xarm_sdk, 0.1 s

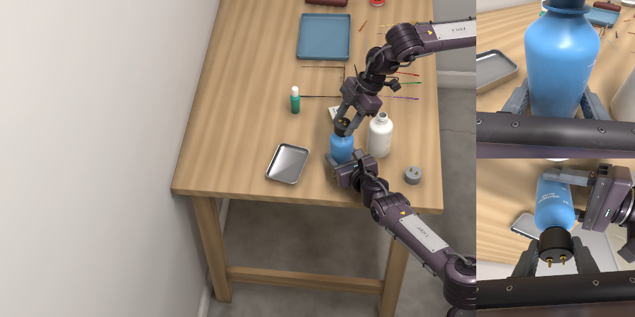R 536 -399 159, 45 21 -87, -41 91 1, 44. L 540 -401 35, 31 -90 -31, -95 -32 0, 62. Camera 732 727 1450, 5 -63 -78, -100 2 -8
right.set_servo_cartesian([536.4, -399.2, 158.9, 179.5, 30.0, -155.9])
right.set_gripper_position(339)
left.set_servo_cartesian([540.2, -400.6, 35.4, 179.9, -71.7, -71.0])
left.set_gripper_position(476)

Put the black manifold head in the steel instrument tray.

right.set_servo_cartesian([537.0, -399.6, 162.8, 179.7, 30.1, -155.8])
right.set_gripper_position(262)
left.set_servo_cartesian([540.2, -400.3, 35.1, 180.2, -71.9, -71.2])
left.set_gripper_position(403)
